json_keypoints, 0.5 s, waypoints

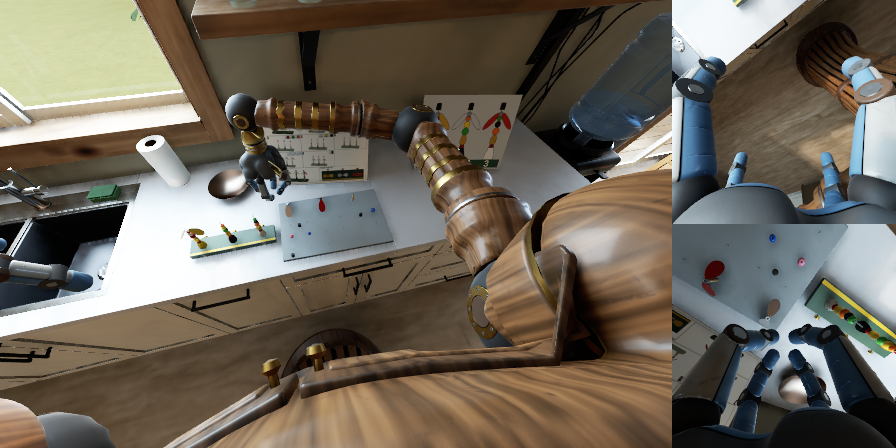R 665 33 153, 0 0 -100, 30 95 0, 27, tips 0 -23 179, 23 0 178, 0 23 179, -23 0 179. L 265 360 484, 0 0 -100, 15 -99 0, 195, tips 0 110 179, 110 0 179, 0 -110 179, -110 0 179. Base. Camera 102 -18 748, 52 -17 -84, -30 -95 0
{"right": {"points": [665.2, 33.6, 273.4, 658.5, 11.0, 153.5, 672.5, 55.6, 153.4], "thumb": [0.0, -23.2, 178.8], "index": [22.9, -0.3, 178.4], "middle": [0.2, 23.2, 178.5], "ring": [-23.1, -0.3, 178.9]}, "left": {"points": [264.8, 360.3, 604.4, 280.4, 253.6, 484.6, 249.1, 466.7, 484.3], "thumb": [0.0, 109.8, 178.8], "index": [109.8, 0.0, 178.8], "middle": [0.0, -109.8, 178.8], "ring": [-109.8, 0.0, 178.8]}, "base": [0.0, 0.0, 0.000]}

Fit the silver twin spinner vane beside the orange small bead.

{"right": {"points": [673.5, -3.1, 241.8, 671.0, -26.2, 121.8, 675.8, 20.2, 121.8], "thumb": [0.0, -22.8, 178.5], "index": [23.3, -0.3, 178.6], "middle": [0.2, 22.8, 178.6], "ring": [-23.7, -0.3, 179.0]}, "left": {"points": [264.9, 360.5, 604.3, 280.5, 253.8, 484.4, 249.1, 466.9, 484.3]}, "base": [0.1, 0.3, -0.001]}
